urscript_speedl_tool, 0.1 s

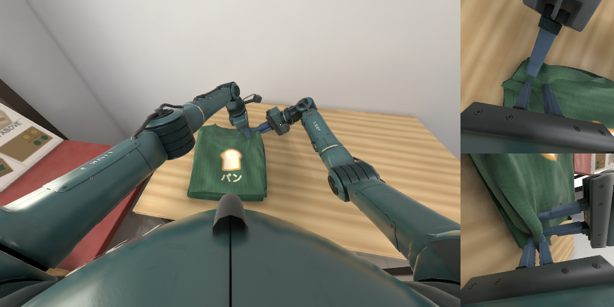R 122 458 517, -75 64 14, -63 -77 11, 9. L 82 459 502, 42 91 1, 1 1 -100, 24. Base. Head 0 50. Camera 525, 0 77 64, 100 0 0

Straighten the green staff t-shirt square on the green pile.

speedl(in_tool([0.000, 0.000, 0.000, 0.00, 0.00, 0.00]), a=5) # right
rq_move(223) # right
speedl(in_tool([0.000, 0.000, 0.000, 0.00, 0.00, 0.00]), a=5) # left
rq_move(199) # left
set_base([0.000, 0.000, 0.00])
set_head([0.00, 0.00])
